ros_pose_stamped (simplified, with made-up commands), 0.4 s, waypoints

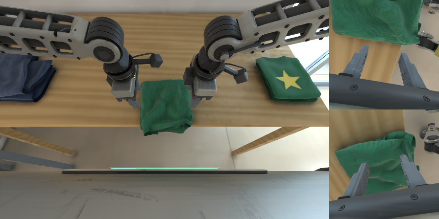R 357 -88 122, 7 9 -99, -100 1 -7, 55. L 352 89 123, 7 -9 -99, -100 0 -7, 55. Base. Head 0 62. Camera 104 0 499, 47 0 -88, 0 -100 0
right_pose: {position: {x: 0.3566, y: -0.0881, z: 0.1220}, orientation: {x: -0.705, y: 0.707, z: 0.007, w: 0.056}}
right_gripper: {position: 0.0553}
left_pose: {position: {x: 0.3523, y: 0.0895, z: 0.1227}, orientation: {x: 0.705, y: -0.707, z: 0.057, w: 0.006}}
left_gripper: {position: 0.0550}
base: {forward: 0.0000, left: 0.0000, turn_left: 0.000}
head: {pan: -0.001, tilt: 1.081}

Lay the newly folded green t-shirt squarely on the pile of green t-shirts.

right_pose: {position: {x: 0.4454, y: -0.0879, z: 0.1193}, orientation: {x: -0.704, y: 0.709, z: 0.036, w: 0.027}}
right_gripper: {position: 0.0593}
left_pose: {position: {x: 0.4408, y: 0.0911, z: 0.1200}, orientation: {x: 0.707, y: -0.706, z: 0.027, w: 0.036}}
left_gripper: {position: 0.0600}
base: {forward: 0.0002, left: 0.0000, turn_left: 0.000}
